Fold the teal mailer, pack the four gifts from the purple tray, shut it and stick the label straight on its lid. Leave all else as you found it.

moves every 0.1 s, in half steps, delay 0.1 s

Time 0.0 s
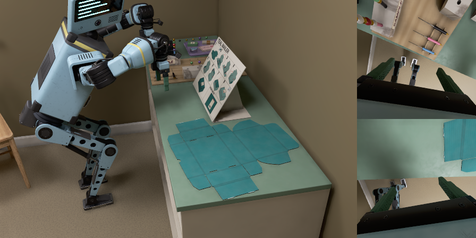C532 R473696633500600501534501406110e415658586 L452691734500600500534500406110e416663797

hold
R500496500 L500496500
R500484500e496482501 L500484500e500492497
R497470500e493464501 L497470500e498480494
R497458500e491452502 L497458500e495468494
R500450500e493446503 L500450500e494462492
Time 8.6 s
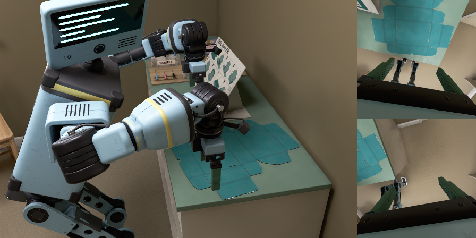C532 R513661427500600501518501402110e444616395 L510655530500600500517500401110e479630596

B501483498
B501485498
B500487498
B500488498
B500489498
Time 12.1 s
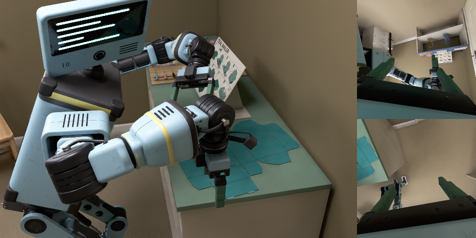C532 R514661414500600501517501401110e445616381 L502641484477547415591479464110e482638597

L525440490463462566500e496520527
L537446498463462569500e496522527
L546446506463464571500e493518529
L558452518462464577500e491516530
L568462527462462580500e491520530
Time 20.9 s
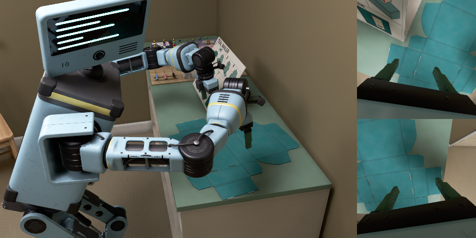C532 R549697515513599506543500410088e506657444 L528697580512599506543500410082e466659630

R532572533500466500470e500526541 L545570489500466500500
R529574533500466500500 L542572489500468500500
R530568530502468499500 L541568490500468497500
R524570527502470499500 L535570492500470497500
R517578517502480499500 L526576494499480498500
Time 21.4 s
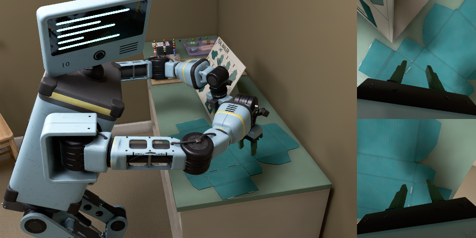C532 R557716524510599510568500427050e505664456 L540716578510599509568500427050e472668620

R509584511 L515582496
R505562503499500498500 L506562498
R501532502 L502532499e500508497
R500514500 L500514500
R500512500 L500512500
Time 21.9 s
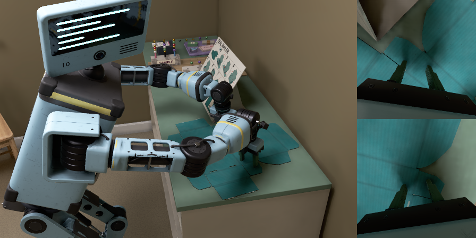C532 R559731526510599510572500431050e503672462 L543731577509599510573500431050e473675615

R500514500 L501510502
R500516500 L501510502
R500518500 L501512502
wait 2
R489512486498502501500 L496510488501502502500
R476508473498506501500e503502449 L487508474501506502500
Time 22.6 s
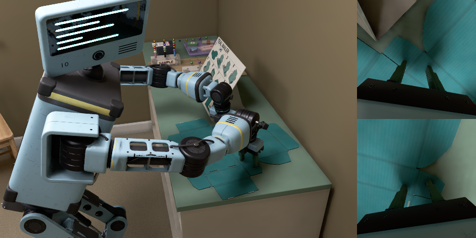C532 R559731526510599511572500431050e503673462 L542732577510599510573500431050e473675615

R466508458498508501500 L480508459500508500500
R460506450498508501500 L475508453500510500500
R459506449498508501500 L475508450498510501500
R459506449498510501500 L477508452498510501500
R460506450498510501500 L476508455498510501500
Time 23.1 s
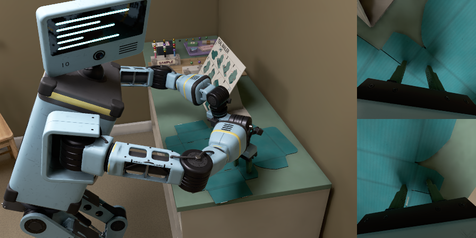C532 R551732516511599510568500426050e503674445 L538732568511599510568500427050e473676613

R459506453498510501500 L476508455498512501500
R462506456498510501500 L479508458500510503500
R466506458498508501500 L481508461501508502500
R472506466498506501500 L485508469500506500500
R477506475498506501500 L486508476498506501500
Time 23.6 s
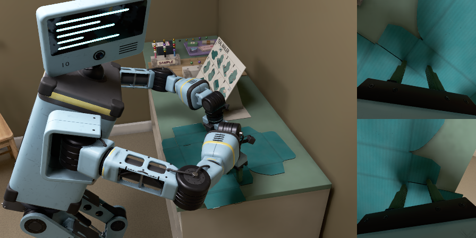C532 R541732505512599509561500421050e500675430 L533732557511599509561500421050e475678610

R485506484 L490508485
R492506491e498494491 L494508489
L498508494500502500500
hold
L499508498
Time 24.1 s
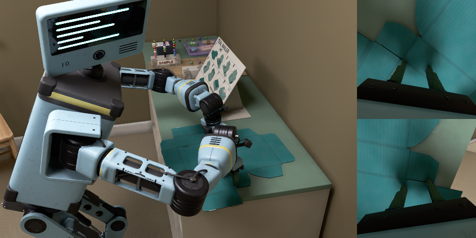C532 R537732501512599509559500419051e499675426 L531732554512599508559500419050e475678609

hold
R497506497 L497508497
R487508487500502500500 L493508488498502501500
R474508477500506500500 L487506477500506503500e503498495
R467508472498508501500 L483506473500508503500
R469510474498508501500 L484506474500508500500
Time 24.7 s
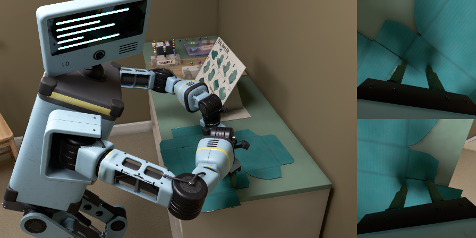C532 R534732498512599509556501417050e498675423 L529732551512599508557500418050e475678608

R475508479498506501500 L488506479500508500500
R481508482498504501500 L492506483
R487508487498504501500 L494506489498504501500
R491510492
L499506498
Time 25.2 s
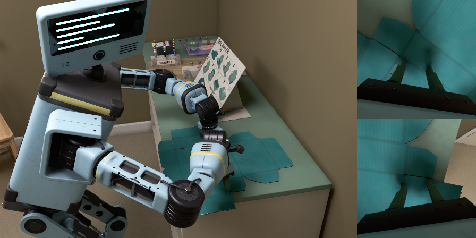C532 R529732494513599509552501415050e495676417 L527732547512599507552500415050e476678607

hold
hold
R513480500498504501532 L512478508500504500532
R533456506500510500500 L528454519500510497500
R565458517502516496500 L553458537501516494500
R586486523503522495500e522486546 L570486552501522494500
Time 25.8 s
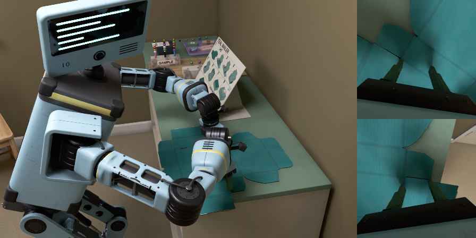C532 R532727494513599508549501413066e496674418 L530727548513599507549499413074e476676607

R597502525503524495500 L581500558499526493500
R600502522505526493500 L581502558501528492500
R599502523505526493500 L578502558501526492500e504484499
R596504523504524492500 L575504555501526492500
R579516521502520493500 L562516545501520492500
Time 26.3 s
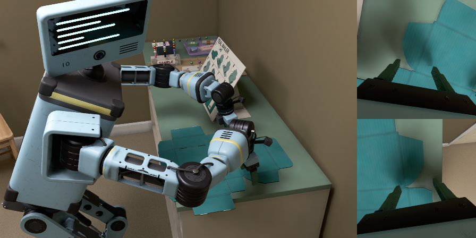C532 R557726501519598508528502404082e502672434 L550726563520598503527498404082e477672609

R558528515503516495500 L544532532501514494500
R532530508 L523532515500508497500
R511526501500502497500 L508524504
R502518499 L500514497
R500514500 L499510498
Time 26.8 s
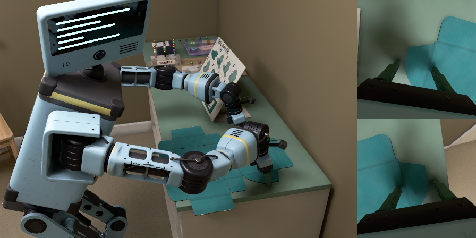C532 R571731504523597507517503402082e503674446 L560732570524597501516497401082e478673605

hold
hold
R503512503498500501494 L502508490501500502482
R503512507 L502508483
L501508486
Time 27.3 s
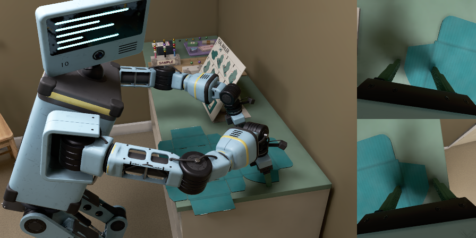C532 R571732504524597508517504402081e503674446 L560732569525597501516497401075e478673605

L501508489501498502500
L501504489514496504500
L503498487528494506500
L503496487533490506500
L506496488536490507500
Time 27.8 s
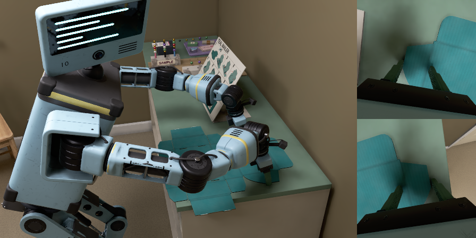C532 R571732505523597508517504402076e503674447 L560731569522597512518508402066e480672599

L507496487536490507500
L506496488529490505500
L502504496504496499500
L501512507478502495515
L497520513465506495500e484510582
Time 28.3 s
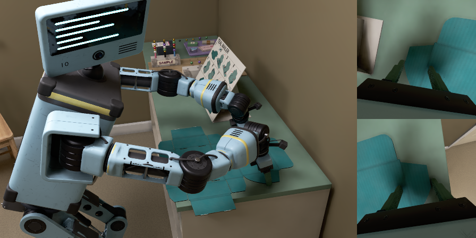C532 R571732505524597508517504402076e503674447 L561728568517591537523532408063e484669584

R500510503497498500488 L498522504462508495500
R499510508 L496524498465510495500
R498510510 L495522497468508495488
R497510515 L495510491476506496500
R497510513498500501500 L499496486484506500500
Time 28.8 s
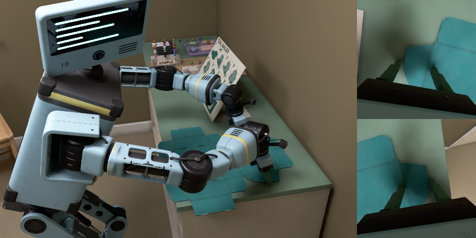C532 R571731505524597507518503402066e503674447 L560732569524597504518500402076e479673603

R499504511486504499500 L502480477487506500500
R497498513473508496500 L503466475487504497500
R499496514467510494500 L503462469485504497500
R498496517465510495500 L504462463483506498500
R498496517465510495500 L504462453480506498500
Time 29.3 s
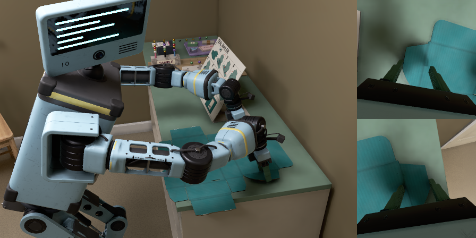C532 R571730506527596489514485402065e504671456 L560726568526596494515490402067e477672607

R498496517472510494500 L506468444476508496492
R501504502496504498500e500494510 L509480444471508495500e500504497
R501512492521496504514 L510496443468508495476
R501518486535492505500 L512516444472506494500
R499522493538490505500 L510534448479506496485
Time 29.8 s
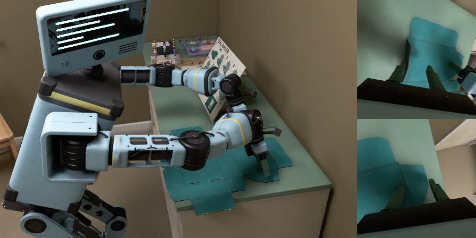C532 R571728506528593476509473404071e504669463 L562719556528592472508468405045e478672607

R496524498536490507500 L507542464489504499500
R494522499532490508489 L504540479
R494510505522492505500 L502530490
R493496511514494504500 L502518496
R496480514510496502500 L500508500
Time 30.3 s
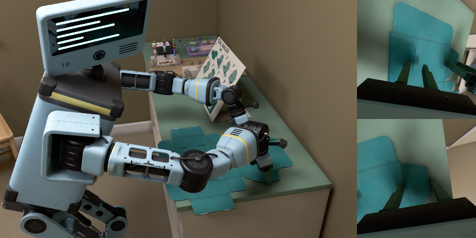C532 R571731506524597508518504402066e503674447 L563728547529588462505459409030e478679601

R495466519511496501500
R496460524513496503500
R494462528513496503500 L500508497497500500500
R493462536517496502500e503486497
R492464548523494502492
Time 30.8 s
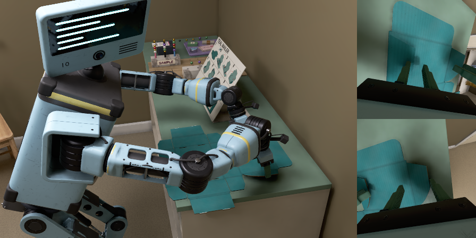C532 R570724508522596517520513403067e504672444 L563728548529588463506460409031e478679602

R490476554528492506500
R489494560533490506471
R491518556529492505500
R493536549521494504485
R495544538513498503500
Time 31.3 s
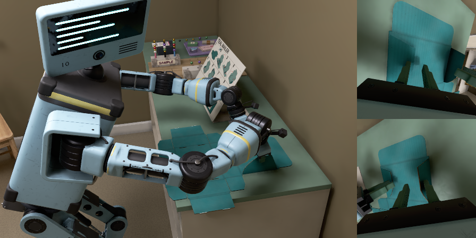C532 R568720522516590541525536410036e503675446 L563728548529588462505459409031e477679602

R496542524
R499532511
R500518503
R500508500
hold
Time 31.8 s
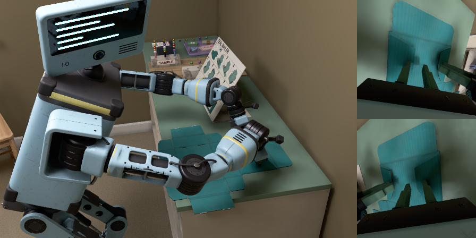C532 R567727527515588546525541413030e502679450 L563728548529588462505459409031e477679602

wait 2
R502504499 L499502498
R502482496 L497484513
R504458486498500501500 L494462528501500502500
R508450468490502498500 L494452543508498501500
R504462458483504498500e508464478 L491454546515496503540
R494484458474506500500 L488446536515496503540e502458524
